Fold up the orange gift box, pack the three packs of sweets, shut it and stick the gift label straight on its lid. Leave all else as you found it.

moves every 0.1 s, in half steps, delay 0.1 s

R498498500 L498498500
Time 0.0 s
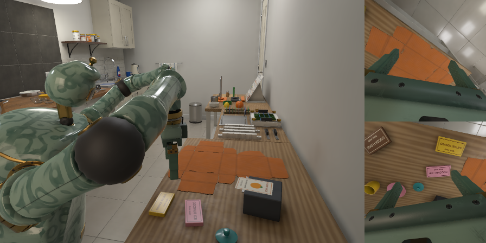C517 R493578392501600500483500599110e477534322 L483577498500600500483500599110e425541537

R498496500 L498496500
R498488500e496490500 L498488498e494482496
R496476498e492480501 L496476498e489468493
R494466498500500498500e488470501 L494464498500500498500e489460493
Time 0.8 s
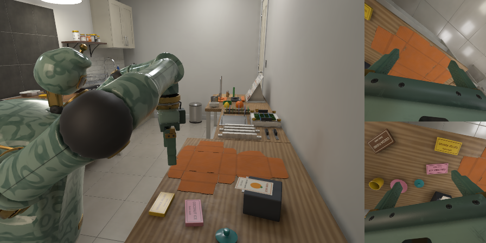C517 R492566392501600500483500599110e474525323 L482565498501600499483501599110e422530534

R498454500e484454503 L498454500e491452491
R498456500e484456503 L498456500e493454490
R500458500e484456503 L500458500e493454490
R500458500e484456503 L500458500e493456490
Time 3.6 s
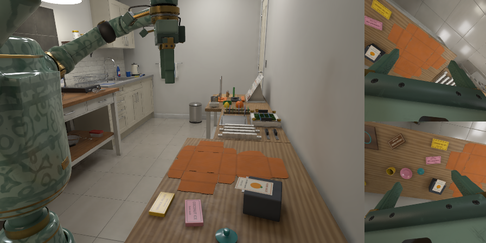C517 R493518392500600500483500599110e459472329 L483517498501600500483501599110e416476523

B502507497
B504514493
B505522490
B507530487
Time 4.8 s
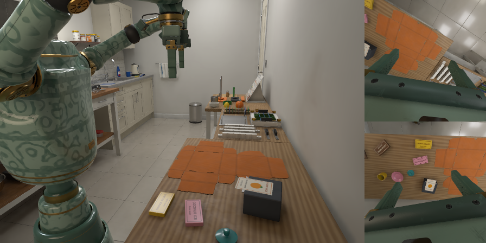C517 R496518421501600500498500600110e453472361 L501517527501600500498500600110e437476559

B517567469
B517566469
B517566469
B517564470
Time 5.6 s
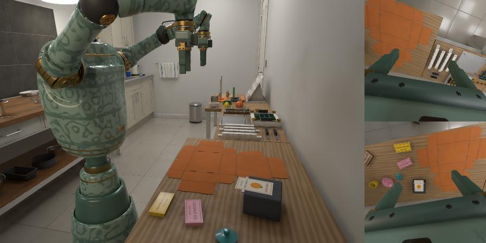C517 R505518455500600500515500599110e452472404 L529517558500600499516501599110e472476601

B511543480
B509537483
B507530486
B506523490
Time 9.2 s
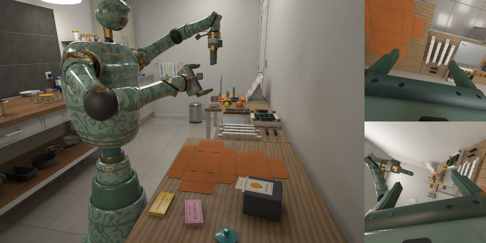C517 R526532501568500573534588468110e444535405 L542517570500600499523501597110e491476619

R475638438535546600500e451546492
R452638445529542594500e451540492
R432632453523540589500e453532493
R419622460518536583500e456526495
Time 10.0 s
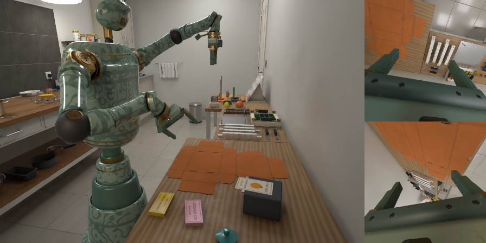C517 R500583480558570541419557516110e424549402 L542517570500600499523501597110e491476619

R423548484499516542500e476508498
R435536485499512536500e480506499
R447526490498508528500e486504499
R461518493497506518500e490504499
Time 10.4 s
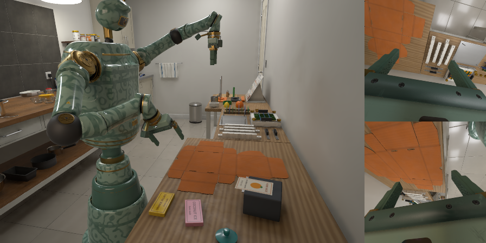C517 R485593477539585536409531526110e418551401 L542517570500600499523501597110e491476619

R480508495499504510500
R492502499
hold
hold
L495550488492522497500
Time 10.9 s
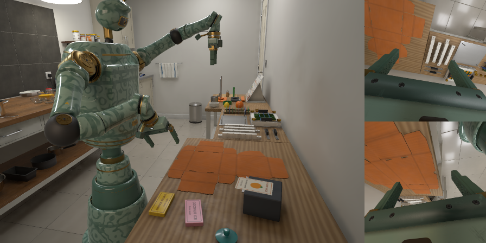C517 R481595476534587535407525528110e417552401 L542517570500600499523501597110e491476619

L492600478483544493500
L494622478479554493500
L494620478479554493500
L492618477479554491500
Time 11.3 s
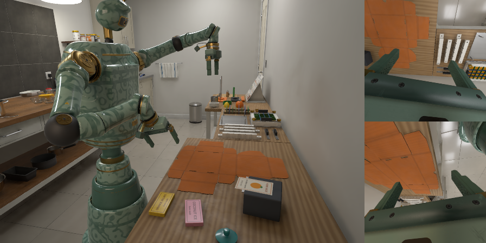C517 R481595476534587535407525528110e417552401 L542534566502599490547508588110e493489626

L490618475479554491500
L490620477479554491500
L490620479479554491500
L490620479479554491500e498570504
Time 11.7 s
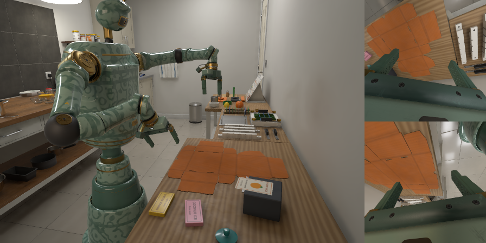C517 R481595476534587535407525528110e417552401 L540560561501597475578515560110e494507631

L490620479479552491500e500568496
L490620477479552491500e501570488
L490612479481550491500
L493570488488532495500
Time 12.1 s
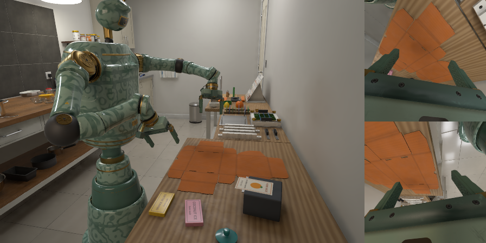C517 R481595476534587535407525528110e417551401 L539586557493592463596516523110e494522630

L496524496
L498502500
hold
R498504504500500498460 L500504494500500500460
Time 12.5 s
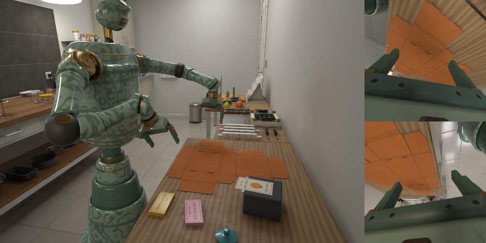C517 R481595476534587535407525528110e417551401 L538595555490591459599515508110e494528628

R489522517497504482460 L495520456500500502460
R480540532493508462460 L488536417502502506460
R475546538493510454466 L484544397503504508460
R475544538493510452500 L486544397502504506460
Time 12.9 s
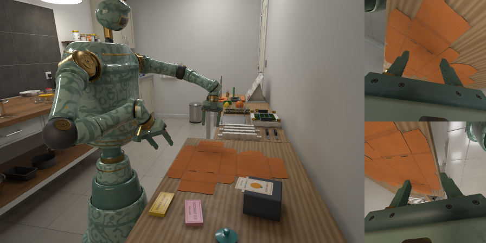C517 R479600480546583531412538530065e412557403 L537599546487591460598517507056e498531621

R475542540493510452500 L486544397502504506470
R475542538493510452500 L486544397502502506500
R475542536493508452500 L487546399502502506500e512526395
R475542536491506455500 L487544405502502506500
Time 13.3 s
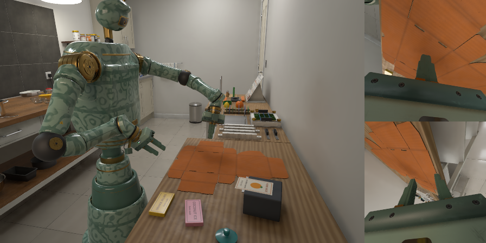C517 R474609488574563523433567532040e395570414 L534609524481591462597522505000e503538600

R481538536489502455500e456532553 L488544419502502504500
R484536533485498457500e475526548 L489544437
R492534527483492459500 L491544453
R498532522481490459500 L491540465
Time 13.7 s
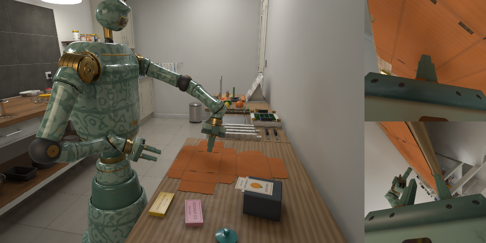C517 R470618495591537518459587526040e385577426 L532619506477590464597526504000e502544579

R504530522479486459500 L496534478
R507524520479484463500 L495526492500500500500
R511520517482486469500 L482512503
R515518517484488475500 L461508511
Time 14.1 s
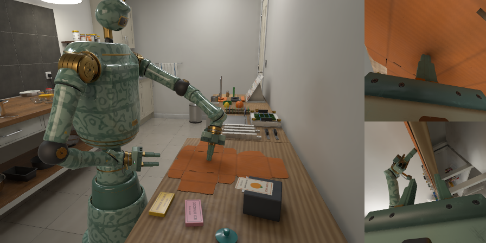C517 R470624500596513523485598510040e388581432 L530626501478590464597526504000e499548571

R521512514489492481500 L449506514
R525506512491496489500 L445506514
R527504510496498494500 L443506514e505498540
R529502510 L447502514e505494536
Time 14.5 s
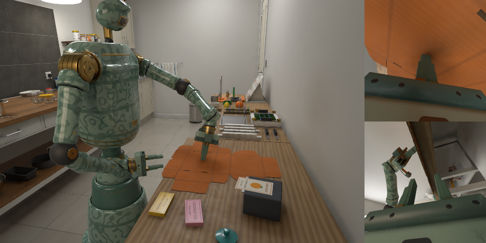C517 R475627503596501529499600500040e395584436 L522626503479591463597524504000e500548580

R533500510 L467484510e506486526
R531498510 L489464511e509478519
R519498507 L512452527500504506500e512472525
L524456548503506512500
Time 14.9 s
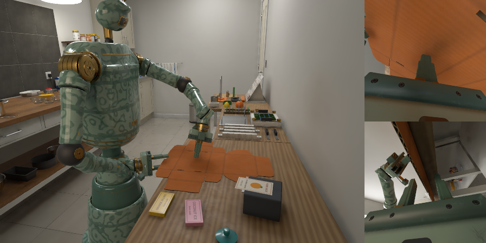C517 R481627505596500529500600500040e399585439 L516622505478591464597525504000e502545586

L533462568505506516500
L540464579505508518500
L540464583505508518500
L540466583505508518500
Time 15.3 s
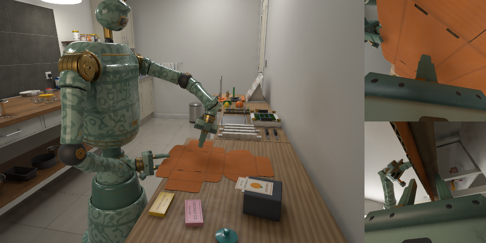C517 R482627505596500529500600500040e399586439 L522614518467589467594535500000e504540593

L542466583505508518500
L538468577505508516500
L522480549505504510500
L507492518502502504500
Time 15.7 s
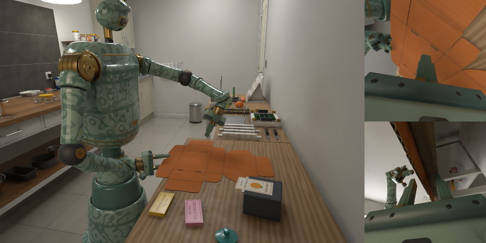C517 R482627505596500529500600500040e399586439 L531606536455585472589546497000e504537597

hold
hold
hold
hold
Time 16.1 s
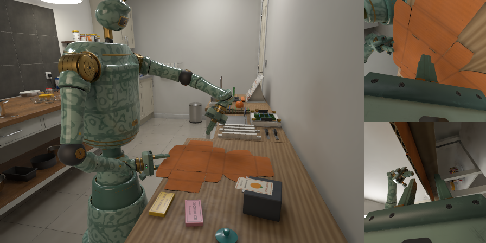C517 R482627505596500529500600500040e399586439 L532605538453584473588548496000e505536596

R500500500500500500460
hold
hold
hold
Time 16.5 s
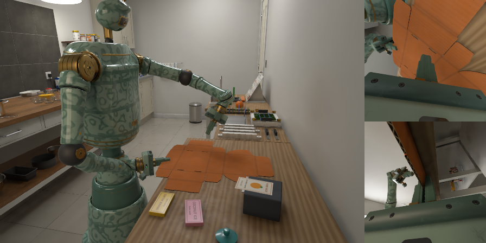C517 R482627505596500529500600500002e399586439 L532605538453584473588548496000e505536596

R502496496503500510500 L500502494
R505490492506498528500 L497506486
R507486491509498541500e489480459 L495510480
R504484496511498545500 L494512478
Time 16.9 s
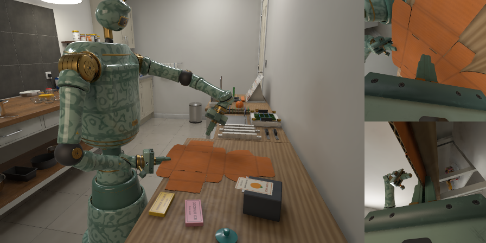C517 R483626504595512530487599502003e398584436 L531606536453584473588548496000e505537595

R504482500513498545500 L494512478
R504484502513500545500 L496510478500498500500
R504486502513500547500 L496510476
R500488502514498549500 L494510478
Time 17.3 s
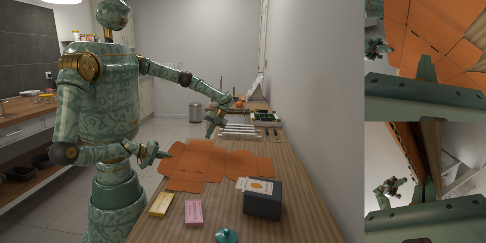C517 R484623504586540531456589509003e398581429 L531609531453584473588548497000e504539591

R494490504514498549500e556480466 L494510478
R488492505514498549500 L496510478
R484492505512498549500 L496512478
R482492505512498549500 L497512482
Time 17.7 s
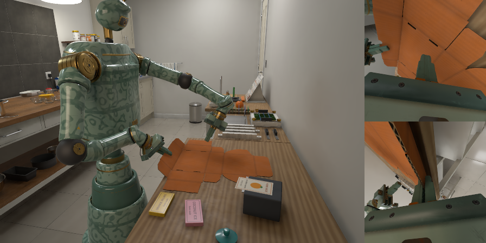C517 R483620504568564536428568515003e408577423 L530611526453584473588548497000e504540586

R480494505512500549500 L495514486
R478494506511500547500 L497518490500498500500
R477494508513500547500 L497520492
R475496508514500549500 L498520494
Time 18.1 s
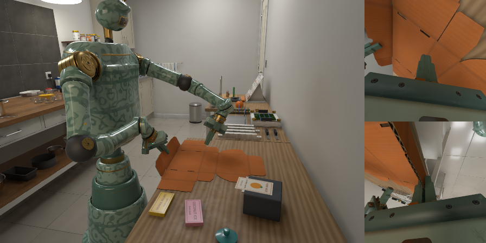C517 R480618505547579540412543518003e418574420 L529614524453584473588548497000e503542582

R473498508512500549500 L500522498
R471500508512500549500 L500524498
R474500506511502539500 L500526500
L498526500
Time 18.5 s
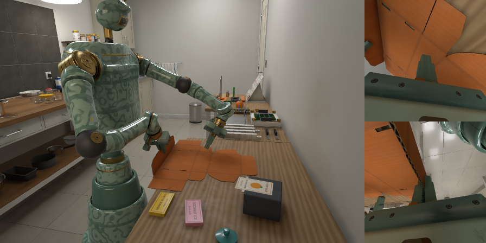C517 R474617506515587547402506520003e427570419 L529620523453584473588548498000e502545579

R494502502503500508500 L498526500
L500524500
L500516500
L498506500
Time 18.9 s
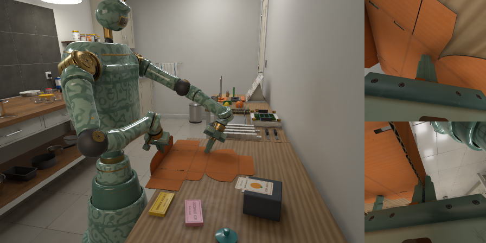C517 R473617506511587549402500521003e428569419 L529625523453584473588548498000e500548574

hold
R498502500
L498504500
R502484500500500504500 L498508500
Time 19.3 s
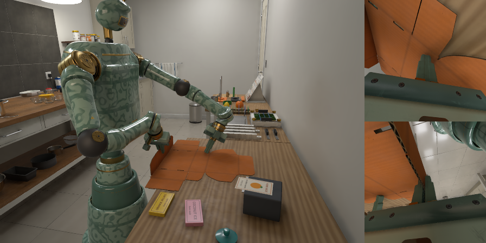C517 R473617506511587549402500521003e428569419 L529625523453584472588548498000e499548573

R510452497503500512500 L498514500
R522428494503500516500 L498514500
R532424494503500516500 L498514500
R541428491503500516500
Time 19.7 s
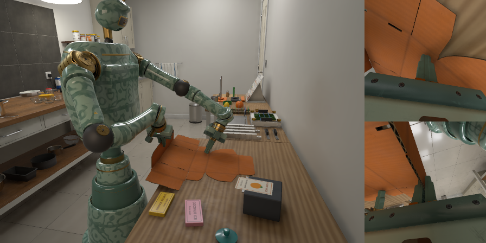C517 R476606506503587550403491521003e434564418 L529626523453584472588548498000e499549572

R551432490505500516500
R559438490505502514500
R567444489503502514500
R573452487503502514500
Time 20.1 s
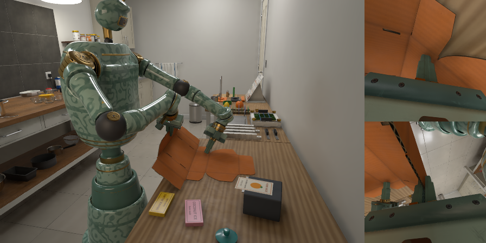C517 R485592503491585553405478520003e446555417 L529626523453584472588548498000e499549571

R577460486503502512500
R581470486503502510500
R585478486503502510500
R587488486503504512500
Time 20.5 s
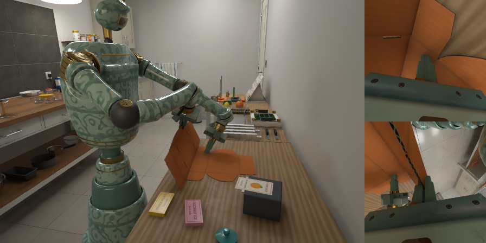C517 R500583500480581555408465518003e456547421 L529626523453584472588548498000e499549571

R589500485501504510500
R571506489500504506500
R538510495
R494510504497504492500
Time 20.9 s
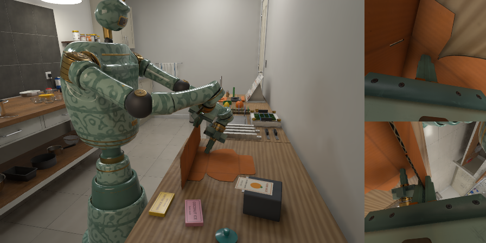C517 R515581497473578557412456517003e466541431 L529626523453584472588548498000e499549571

R453512513497504486500
R429518519497504484500
R423524520497502482500
R425532520497502482500 L498500502
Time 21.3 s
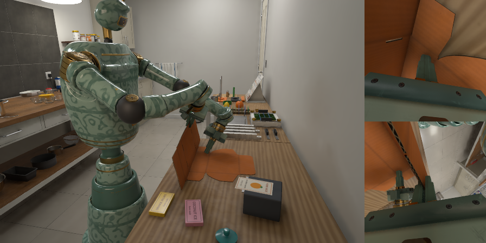C517 R504582499480581555408465519003e461544425 L529626523453584472588548498000e499549571

R427540519497502482500 L498474504502498500500e517478545
R433546517495502482500 L499450520502490498500e526460586
R437544517497500484500e453540487 L499436546504474496500
R445540512497500488500e459536493 L497436570506460496500
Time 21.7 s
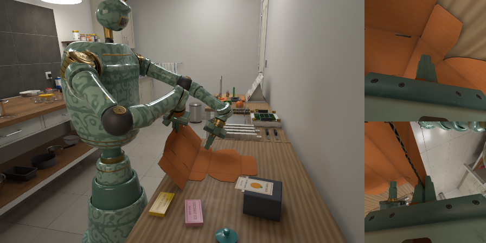C517 R489590503492584553405478521003e450551418 L529619526456585471588547503000e502545581

R457538509497500490500 L494440585508452497500
R474542506497500490500 L484446585508448501500
R490550503497500490500 L470454580506444504500
R504556500497500488500 L453464574505442508500
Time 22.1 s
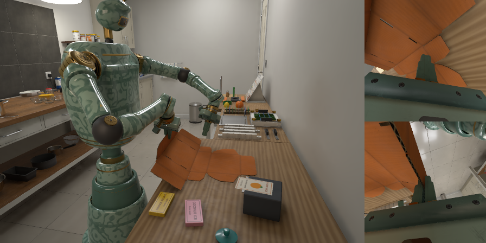C517 R482599505499586552403486521003e442558417 L527607543470588463582544537000e501534611

R520560495497500486500 L439472567503438512500
R533556492497500488500 L430478561503436514500
R543550491497500490500 L426480556501436514500
R539542491497500492500 L422492536497442518500
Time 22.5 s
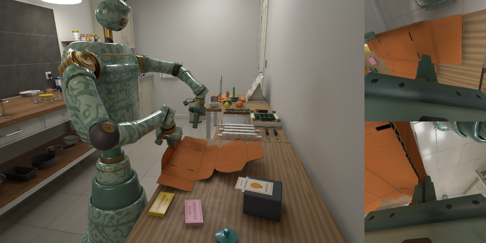C517 R487611503507586550402496521003e438563419 L514602557484587454553547570000e489527635

R528532494498502494500 L420510502492450523500
R516522495500502496500 L436532471492464523500
L461552455493480515500e520526476
L488562451496492506500
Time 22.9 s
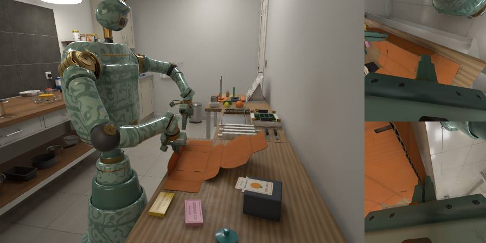C517 R492617502510586549402500521003e438566422 L499606555488583445520556580000e479527645

L511558455498496502500
R502506498 L527540460
L546518469500500500500
L552504466
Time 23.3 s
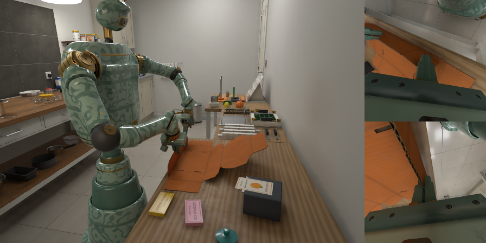C517 R492617502510586549402500521003e438566422 L502617546488582444517557580000e487534636

L547500456
L530498446
L514498439
L497498438
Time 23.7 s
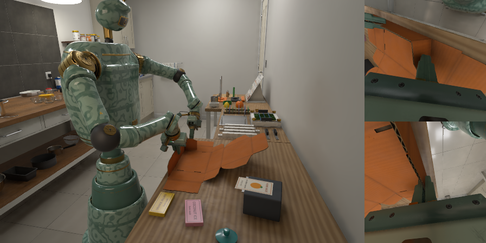C517 R493617502511586549402500522003e438566422 L510617536488582444517557580000e493536626

L484498441
L468498448
L453500459
L456500475e507500485
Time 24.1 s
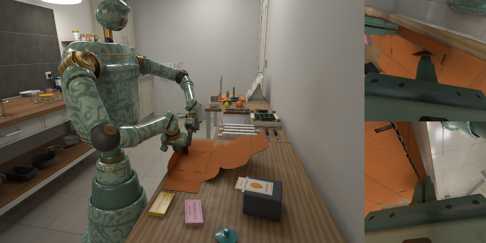C517 R493617502511586549402500522003e438566422 L506617525488582444517557580000e497538618

L477500490
L500490504
L516472521
L528460532
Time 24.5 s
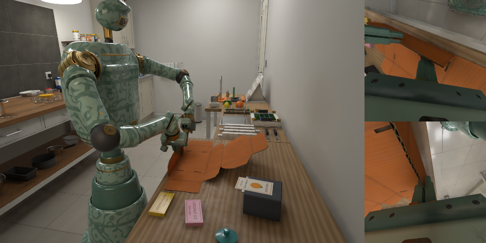C517 R492617502510586549402500521003e438566422 L503615523489582444517557580000e498537616

L533458534
L535456534
L535458534
L526468524
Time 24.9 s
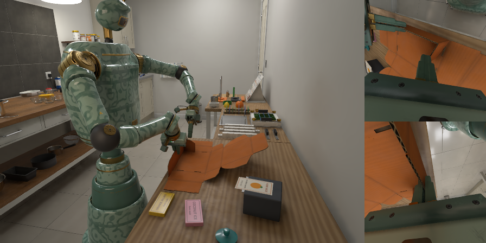C517 R492617502510586549402500521003e438566422 L510606531488582444517557580000e497531623

L513484511
hold
hold
hold
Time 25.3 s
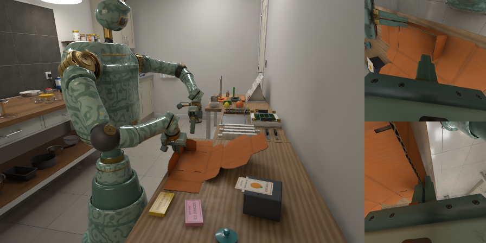C517 R492617502510586549402500521003e438566422 L512603533488582444517557580000e496528626

hold
hold
R500506500498500500500 L540504519494500502540
L581508538488500503540
L600510549484500503540
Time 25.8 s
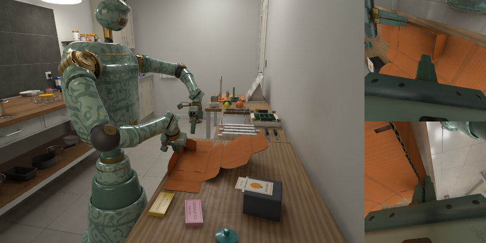C517 R492617502511586549402500521003e438566422 L515603534488581443517559579009e495529626

L598510547484500503516
L589516538486500503500
L582524526490500501500
L571536509492498501500
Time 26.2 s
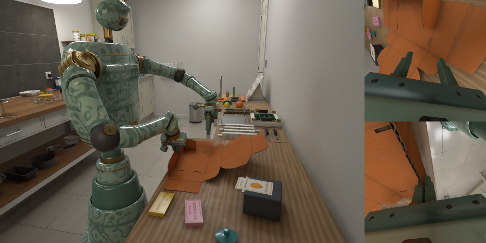C517 R492617502511586549402500521003e438566422 L535605544485573434515568572055e494536625

L560546492
L546554477e510554417
L536554467e504556412
L515542459e501540428
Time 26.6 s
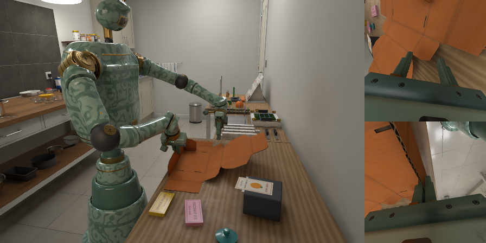C517 R492617502511587549402500521003e438565422 L549614544485570431515571569055e497546610

L501522454e501518458
L489498459
L480482467
L470470476
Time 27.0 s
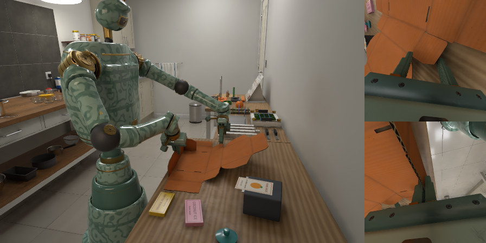C517 R492617502511587549402500521003e438565422 L549619535485571431515570569055e497551600

L464464481
L467466484504502502500
L471472482512502503500
L478486478529504506500
